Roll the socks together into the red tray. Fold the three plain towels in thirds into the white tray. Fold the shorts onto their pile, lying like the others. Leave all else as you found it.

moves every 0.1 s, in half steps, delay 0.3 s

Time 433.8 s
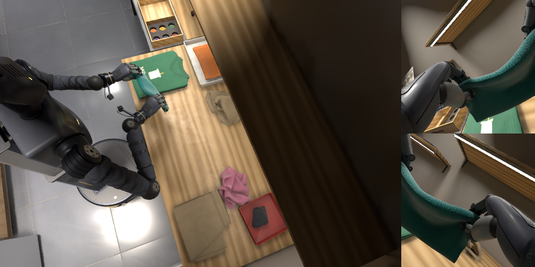C571 R469781391544571555544430556001t521542622i522560626m505558625r488548619l473553609e466776273 L437781426560570538440571463003t518458623i522439626m504440625r487447622l472445609e320790412

B500500575
B500500571
B500500565
B500500559
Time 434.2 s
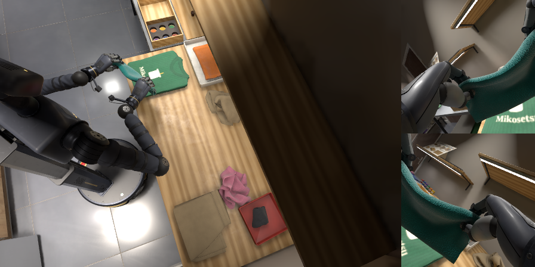C571 R450782415529571564529430565001t521543622i522560626m505557625r488548619l473553609e476776299 L410781441549570551451571450003t518458623i522439626m504440625r487447622l472445609e300790400

R500498497 B500500551
B500500542
R502500499 L502500499 B500500531
B500500521
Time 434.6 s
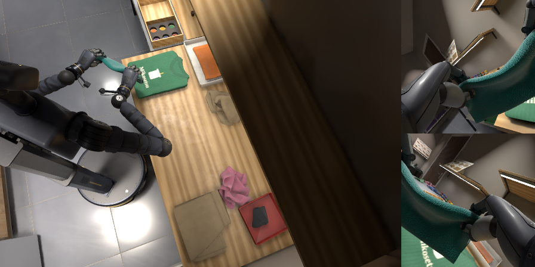C571 R431781430516571568516430569001t522543622i522560626m505557625r488548619l473553609e478776322 L387781448539570560461571441003t517458623i522439626m504440625r487447622l472445609e286790386

L503500500 B500500511
R503500497i497474488 L503500500 B504500503
B514500500
B528500500
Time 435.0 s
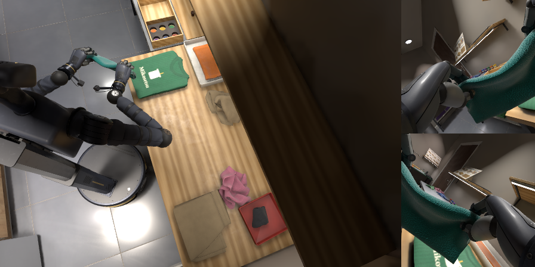C571 R421781435510571569510430570001t522543622i522560626m505557625r488548619l473553609e478776334 L376781450533570563467571438003t517458623i522439626m504440626r487447622l472445609e280790378

R502504509500502500500 B540500500
B550500500
B558500501
B562500502
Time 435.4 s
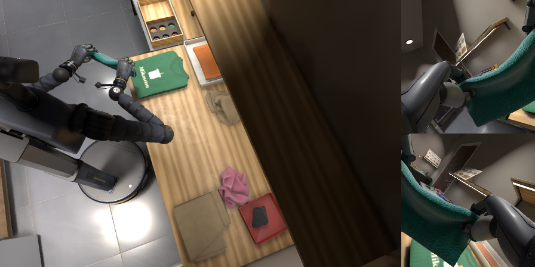C571 R424781442510571570510429570001t521543622i521560626m505557625r488548619l473553609e480776340 L378780456533570563467571438003t517458623i522439626m504440626r487447622l472445609e282790383

B562500502
B559500501
B553500501
B544500501
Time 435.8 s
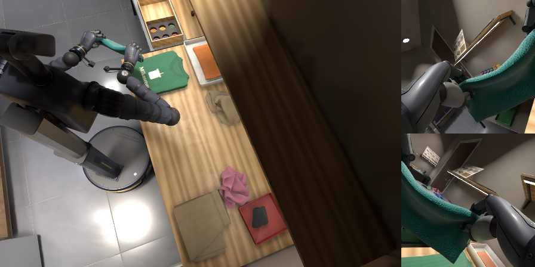C571 R431781467510571570510429570001t521543622i521560626m505557625r488548619l473553609e486776363 L386781481533570563467571438003t517458623i522439626m504440626r487447622l472445609e289790406

B532500501
B519500500
Rm500489495 B506500498
B500500491
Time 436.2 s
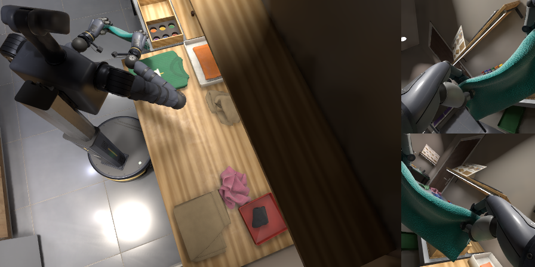C571 R437782488510571570510430570001t521543622i521560626m505557625r488548619l473553609e493776385 L392781503533571563467571438003t517458623i522439626m504440626r487447622l472445609e296790427

B500500480
L502498499 B502500467
R505502503 B503500456
L504502502 B504500447
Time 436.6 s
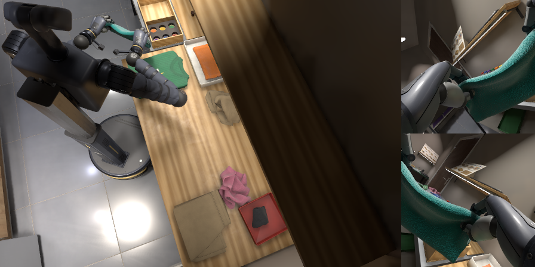C571 R439781490511571570511430570001t521543622i521560626m505556625r488548619l473553609e495776389 L394781505533571563467571438003t517458623i522439626m504440626r487447622l472445609e297790432

L503500497 B504500439
R499498496 L502498496500502500500 B505500432
B505500427
B505500423
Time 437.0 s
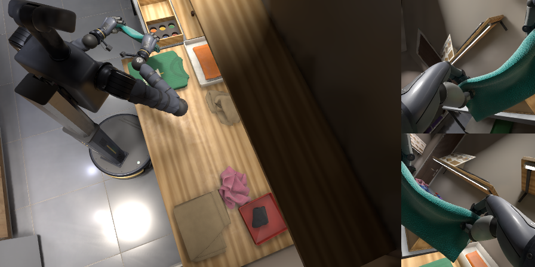C571 R455781481521571567521430568001t521543622i521560626m505557625r488548619l473553609e496776376 L413781502542571557458571443003t517458623i522439626m504440625r487447622l472445609e305790443

Rm500488494 B505500421
R500500497 B505500421
Rt501534479 B505500423
B505500426
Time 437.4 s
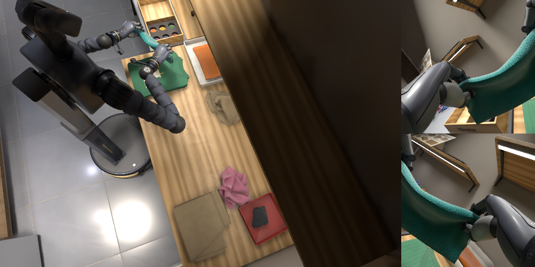C571 R477781464535571561535430562001t521543622i521560626m505557625r488548619l473553609e493776353 L440781494554571546446571455003t518458623i522439626m504440625r487447622l472445609e322790459

B505500432
B504500439
B504500448
R498498501 B503500457
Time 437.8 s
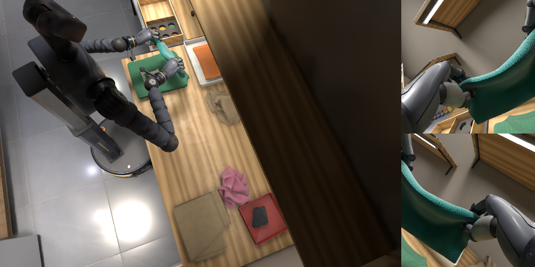C571 R495781441548571552548429552001t520543622i521560626m505557625r488548619l473553609e485776329 L466781479563571533437571468003t518458623i522439626m504441625r487447622l472445609e343790473

L498500501 B502500468
R500500503 B501500479
L497500503
R497500503
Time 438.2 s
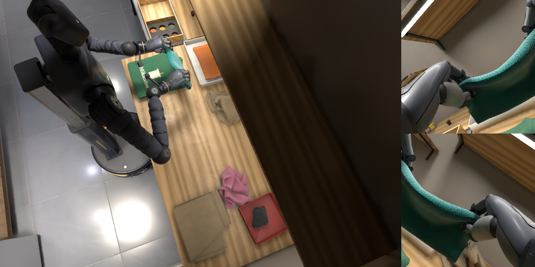C571 R503781425555571544555429544001t520543622i521560626m505558626r488548619l473553609e477776314 L480781466567571523433571478002t519458623i522439626m504441625r487447622l472445609e359790479

hold
hold
hold
hold
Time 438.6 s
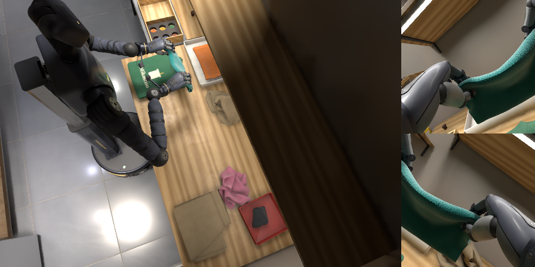C571 R504781422556571543556429543001t520543622i521560626m505558626r488548619l473553609e474776311 L482781464568571521433571479002t519458623i522439626m504441625r487447622l472445609e363790480

hold
hold
hold
hold
